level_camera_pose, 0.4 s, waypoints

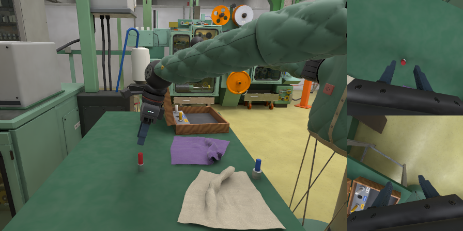R 146 219 1494, 0 100 0, 67 0 74, 66. L -100 294 680, -28 96 -4, -14 0 99, 46. Base. Camera 414, 0 31 95, 100 -2 0
R537555624500600500567500574066 L475574420472596496486500599046 B500500500

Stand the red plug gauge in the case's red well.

R536555624500600500567500574066 L474578418471596496486500599046
